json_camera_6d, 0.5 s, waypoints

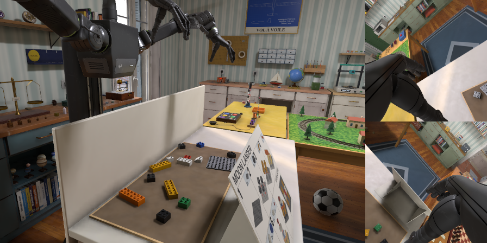R -37 -242 647, -3 96 27, 97 10 -22, 81, tips 13 -10 103, 18 89 104, 3 90 105, -11 90 102, -24 88 86. L 184 -289 1076, -3 96 27, -97 -9 22, 81, tips 13 10 103, 18 -89 104, 3 -90 105, -11 -90 102, -24 -88 86. Base. Camera 481, 3 -96 -27
{"right": {"position": [-0.037, -0.242, 0.647], "rotation": [0.237, -0.255, 0.937, 0.971, 0.095, -0.220], "gripper": 0.081, "thumb": [0.013, -0.010, 0.103], "index": [0.018, 0.089, 0.104], "middle": [0.003, 0.090, 0.105], "ring": [-0.011, 0.090, 0.102], "little": [-0.024, 0.088, 0.086]}, "left": {"position": [0.184, -0.289, 1.076], "rotation": [-0.237, 0.255, -0.938, -0.971, -0.095, 0.219], "gripper": 0.081, "thumb": [0.013, 0.010, 0.103], "index": [0.018, -0.089, 0.104], "middle": [0.003, -0.090, 0.105], "ring": [-0.011, -0.090, 0.102], "little": [-0.024, -0.088, 0.086]}, "base": [0.000, 0.000, 0.000]}

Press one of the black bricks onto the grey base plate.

{"right": {"position": [-0.035, -0.242, 0.648], "rotation": [0.237, -0.255, 0.937, 0.971, 0.096, -0.220], "gripper": 0.081, "thumb": [0.013, -0.010, 0.103], "index": [0.018, 0.089, 0.104], "middle": [0.003, 0.090, 0.105], "ring": [-0.011, 0.090, 0.102], "little": [-0.024, 0.088, 0.086]}, "left": {"position": [0.185, -0.289, 1.076], "rotation": [-0.237, 0.255, -0.938, -0.971, -0.096, 0.219], "gripper": 0.081, "thumb": [0.013, 0.010, 0.103], "index": [0.018, -0.089, 0.104], "middle": [0.003, -0.090, 0.105], "ring": [-0.011, -0.090, 0.102], "little": [-0.024, -0.088, 0.086]}, "base": [0.021, -0.007, -0.022]}
